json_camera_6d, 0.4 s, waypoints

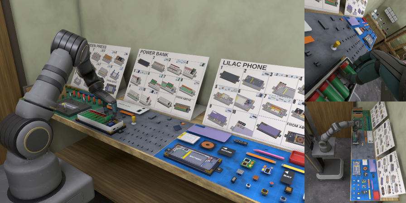R -177 59 1039, 1 94 35, 84 18 -50, 14, tips 13 26 104, 18 52 106, 3 52 105. Base. Camera 494, -2 -93 -37
{"arm": {"position": [-0.177, 0.059, 1.039], "rotation": [0.536, -0.297, 0.791, 0.844, 0.179, -0.505], "gripper": 0.014, "thumb": [0.013, 0.026, 0.104], "index": [0.018, 0.052, 0.106], "middle": [0.003, 0.052, 0.105]}, "base": [0.000, 0.000, 0.000]}

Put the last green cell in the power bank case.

{"arm": {"position": [-0.187, 0.072, 1.047], "rotation": [0.647, -0.261, 0.717, 0.763, 0.223, -0.607], "gripper": 0.000, "thumb": [0.014, 0.034, 0.102], "index": [0.018, 0.046, 0.104], "middle": [0.003, 0.050, 0.104]}, "base": [0.000, 0.000, 0.000]}
